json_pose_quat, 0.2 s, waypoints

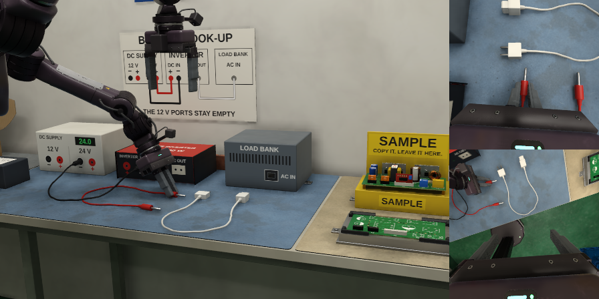R 417 -298 344, 0 0 -100, 0 -100 0, 110. L 591 -116 16, 6 -49 -87, -99 -13 0, 14. Base. Camera -481 -1103 468, 78 58 -23, 59 -81 -4
{"right": {"position": [0.417, -0.298, 0.344], "rotation": [0.001, -1.000, 0.000, 0.001], "gripper": 0.110}, "left": {"position": [0.591, -0.116, 0.016], "rotation": [0.171, 0.728, -0.636, 0.193], "gripper": 0.014}, "base": [0.000, 0.000, 0.000]}

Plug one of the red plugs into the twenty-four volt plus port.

{"left": {"position": [0.591, -0.115, 0.017], "gripper": 0.001}}
